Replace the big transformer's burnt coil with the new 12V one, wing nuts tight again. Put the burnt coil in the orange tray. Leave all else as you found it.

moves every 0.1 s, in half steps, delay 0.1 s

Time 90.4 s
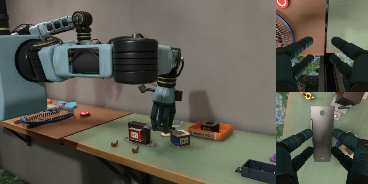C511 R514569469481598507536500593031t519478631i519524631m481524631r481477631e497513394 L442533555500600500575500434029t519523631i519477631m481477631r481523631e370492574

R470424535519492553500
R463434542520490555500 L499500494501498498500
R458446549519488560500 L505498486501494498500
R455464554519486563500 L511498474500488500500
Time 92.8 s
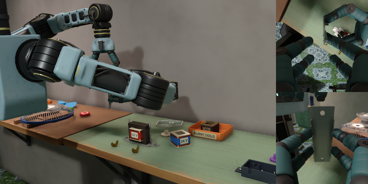C511 R471553516400500507507500600031t519478631i519524631m481524631r481477631e505538441 L467532512500600500600500493029t519523631i519477631m481477631r481523631e401484550

hold
L497504500t500494500i500505500m500505500r500495500
L500516500
L502528501t500494500i500506500m500506500r500495500
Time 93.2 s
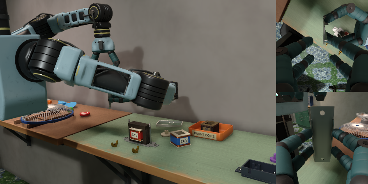C511 R471552517400500507507500600031t519477631i519524631m481524631r481477631e505538440 L467533512500600500600500493025t519521631i519479631m481479631r481521631e401485550

L502538501t500494500i500506500m500506500r500495500
L500540500t500494500i500505500m500505500r500495500
L497534500t500494500i500505500m500505500r500495500
L496522499500500497500t500494500i500506500m500506500r500495500
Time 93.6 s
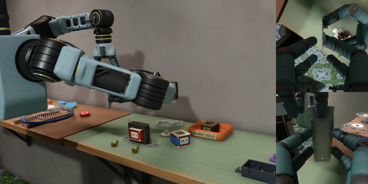C511 R472552517400500507507500600031t519477631i519524631m481524631r481477631e505538440 L468539512499600500600501493012t519513631i519485631m481485631r481515631e402487551

Lt500494500i500505500m500505500r500495500
Lt500494500i500506500m500506500r500495500
Lt500499500i500506500m500506500r500495500
Li500506500m500506500r500495500
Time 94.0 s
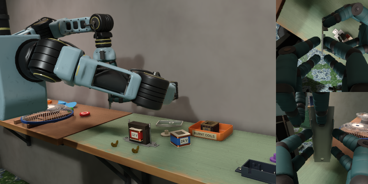C511 R471552517400500507507500600031t519477631i519524631m481524631r481477631e505538440 L468541512501600500600499493000t519508632i519491631m481491631r481510631e402488552

Lt500497499i500502499m500501499r500499499
Lt500490496i500508496m500508496r500492496
Lt500485493i500516491m500516491r500484491
Lt500483491i500522487m500521488r500479488
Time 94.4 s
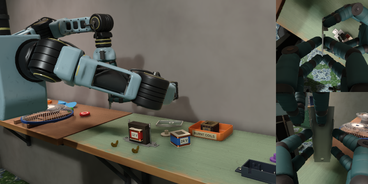C511 R471552517400500507507500600031t519477631i519524631m481524631r481477631e505538440 L468541512501600500600499493000t519506631i519494631m481496630r481506630e402488552

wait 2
Rt500506498i500490497m500489497r500511497 Lt500485492
R496500499t500501500i500501500m500501500r500501500 L496498499
Rt500498500i500502500m500502500r500498500e495512504
R498500499t500496500i500504500m500504500r500496500
Rt500489500i500509500m500509500r500489500e492518504 L498498499
R501500498t500489500i500510500m500509500r500489500 L498498499500502500500
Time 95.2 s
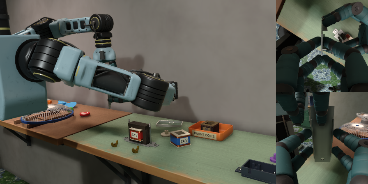C511 R471553516400500507507500600037t519474631i519527631m481527631r481474631e504540440 L468541512501600500600499493000t519506631i519494631m481496630r481506630e402488552

R503502500t500493500i500506500m500506500r500493500 L496498499500516500500
R503502500i500502500e494512505 L492498501500532500500
R503504500 L488500504500550500500
R503502500 L487500505500564500500
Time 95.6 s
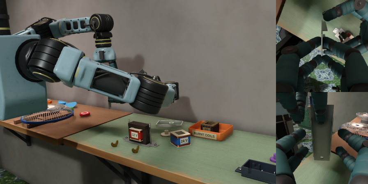C511 R472553516400500507507500600053t519466631i519534631m481534631r481466631e503542441 L467541512500600500598500482000t519506631i519494631m481496630r481506630e402489552

L485498504501580498500
R498500499 L484498506501590498500
L484498508501602498500
L485498514502608501500
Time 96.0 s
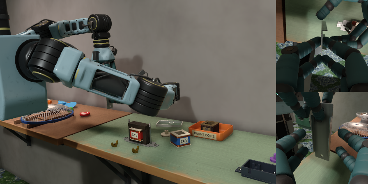C511 R473553516400500507507500600053t519466631i519534631m481534631r481466631e503542441 L465541513501600500579499439000t519506631i519494631m481496630r481506630e400491555

L487500515502616501500
L490498517500620500500
L493498520500626500500
L495498521500628500500
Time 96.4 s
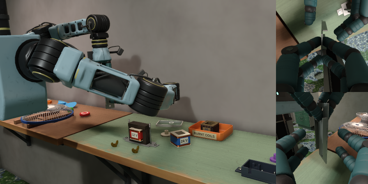C511 R473554516400500507507500600053t519466631i519534631m481534631r481466631e503542441 L464541516500600500521500402000t519506631i519494631m481496630r481506630e399494558

L499500519501628498500
L505500518501624498500
R494498501 L507498517501622498500
R492496501 L510498514500618500500
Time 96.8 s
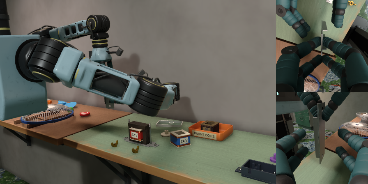C511 R473554516400500507507500600053t519466631i519534631m481534631r481466631e503542441 L464541519501600500448500414000t519506631i519494631m481496630r481506630e399497559

R487496501 L509498511502610501500
R486496500 L511498508502602501500
R483496500 L511498505501592498500
R483496500 L510498503501582498500
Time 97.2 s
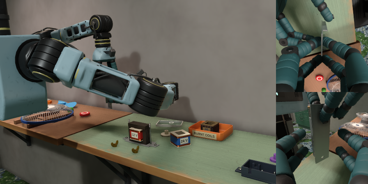C511 R471553517400500507507500600053t519466631i519534631m481534631r481466631e503542440 L467541521500600500407500464000t519506631i519494631m481496630r481506630e401499558

R484496501 L507498500501568498500
R487496501 L504498501500554500500
L503500500500534500500
L500500500
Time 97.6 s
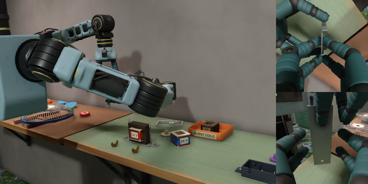C511 R469553517400500507507500600053t519466631i519534631m481534631r481466631e503542440 L468541522500600500400500503000t519506631i519494631m481496630r481506630e402500557

Lt500486493i500522487
hold
L496498499
Rt500505500i500495500m500495500r500505500
hold
R496498499t500505500i500495500m500495500r500505500
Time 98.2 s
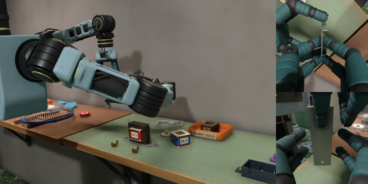C511 R469553517400500507507500600049t519468631i519533631m481532631r481467631e503542440 L468541522500600500400500507000t519506631i519494631m481496630r481506630e402500557

Rt500505500i500495500m500495500r500506500
Rt500505500i500495500m500495500r500506500
Rt500505500i500495500m500495500r500506500
Rt500505500i500495500m500494500r500506500
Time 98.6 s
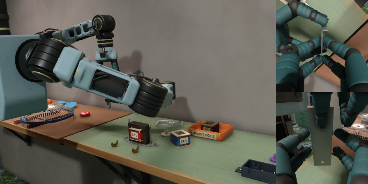C511 R469552517400500507507500600038t519474631i519527631m481527631r481474631e503542440 L468541522500600500400500507000t519506631i519494631m481496630r481506630e402500557

Rt500501500i500495500m500494500r500506500
Ri500495500m500499500r500501500
Rt500505499i500493498m500492498r500508498
Rt500511497i500486496m500485495r500516495
Rt500515495i500480492m500478492r500523491
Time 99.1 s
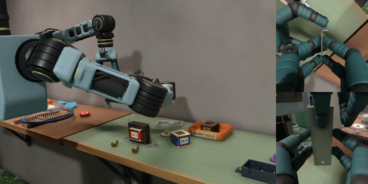C511 R469552517400500507507500600033t519475631i519524631m481525632r481476632e503542440 L468541522500600500400500507000t519506631i519494631m481496630r481506630e402500557

Ri500481493r500522492
R498498499i500481493r500521492
Lt500489495i500518490m500515492r500485492
Lt500496499i500506498m500505498r500495498
R497500500 Lt500501500i500499500m500499500r500501500
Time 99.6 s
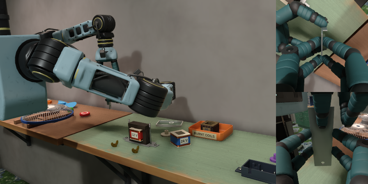C511 R469552517400500507507500600030t519477631i519523631m481524631r481477631e503542440 L469541522500600500400500507000t519506631i519493631m481495631r481507630e402500557

R497502500502500501500 L496494499t500503500i500497500m500497500r500503500
R496506499 L496486499t500505500i500495500m500495500r500505500
R497510498 L497474500t500515499i500486499m500486500r500513500
R497514498 L497464500t500513500i500486499r500511501
R498516499 L497458500t500509500i500491500
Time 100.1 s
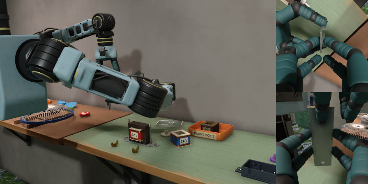C511 R469554517400499507507499600030t519477630i519523631m481524631r481477631e503543440 L469538522500600500400500507014t519515631i519485631m481487631r481514631e402498556

R498516499 L494458501i500497500r500504500
R502514497499500494500 L489464509500498500500m500497500
R507510490500502490500 L479474522500496500500
R515504482498504479500 L469484537500492500500r500501500
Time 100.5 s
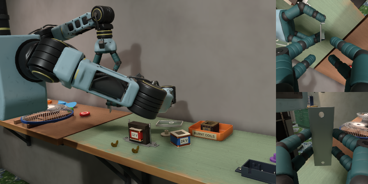C511 R469557516400501507507500600030t519477630i519523631m481524631r481477631e502543440 L468532523500600500400500506026t519521631i519479631m481480631r481520631e401495556

R522498476496510470500 L459492547500490500500e459496537
R525494471494514459500 L452498557500486500500
R530494468493518451500 L446500562500486500500
R533494464490522444500 L443500567500484500500e434490544
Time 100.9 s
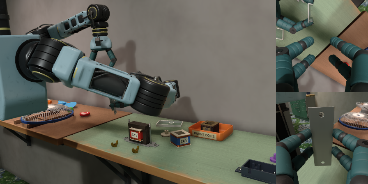C511 R474557512403519513513500599030t519477630i519523631m481524631r481477631e505537431 L461531531501600500400501500026t519521631i519479631m481479631r481521631e393495564

R535492461488524440500 L440498571500484500500e430486541
R536492459485526435500 L442498572500484500500e430490536
R537492458481528433500 L442498569499484502500e435502533
R538494461477530432500 L447500565499486502500
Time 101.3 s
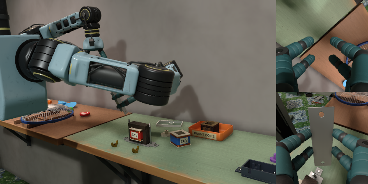C511 R480558506419554523527500596030t519477630i519523631m481524631r481477631e507527417 L452531543501600500400501490026t519521631i519479631m481479631r481521631e380494571

R538498461474532433500 L451500559500486503500
R534504463470530435500 L461500548502488501500
R533512464469530436500 L469500537
R529520466466528441500 L479498522500496500500
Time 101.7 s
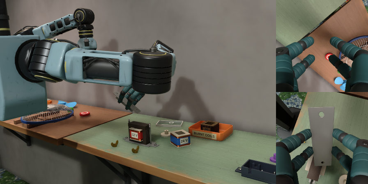C511 R488559499452584524545500589030t519477630i519523631m481524631r481477631e506520410 L444531553500600500402500482026t519521631i519479631m481479631r481521631e372495574

R526526470466528447500 L490498510500498500500
R523528475467526453500e508496523
R519530479471522458500e509500529 L498500499
R512532486474518464500e511506537
